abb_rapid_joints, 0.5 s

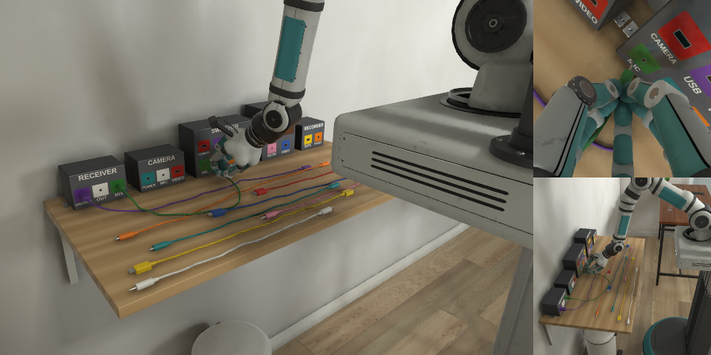R joints 0 52 115 -20 -36 114, 675 56 963, 72 21 -66, 7 -97 -23, 9, tips 0 -13 148, 8 -2 146, 8 11 148, -6 9 147, -11 -5 148. Torso joints 862. Base. Camera -161 588 1336, 71 -59 -38, -63 -77 1
MoveAbsJ [-0.3,52.1,114.8,-20.5,-36.2,114.2], vmax, fine, tool0;
g_MoveTo 8.9;
Set_thumb [0.0,-12.7,147.8];
Set_index [8.1,-2.3,146.2];
Set_middle [8.2,10.9,148.0];
Set_ring [-5.6,9.5,147.4];
Set_little [-10.7,-4.7,147.7];
Set_torso [862.0];
Set_base [0.0,0.0,0.0];

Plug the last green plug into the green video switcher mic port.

MoveAbsJ [-2.8,50.7,114.9,-11.8,-32.3,112.4], vmax, fine, tool0;
g_MoveTo 0.0;
Set_thumb [0.0,-5.1,146.4];
Set_index [3.2,-1.3,149.2];
Set_middle [2.7,3.9,148.1];
Set_ring [-5.5,7.1,146.3];
Set_little [-8.6,-2.6,146.5];
Set_base [0.1,0.0,0.0];
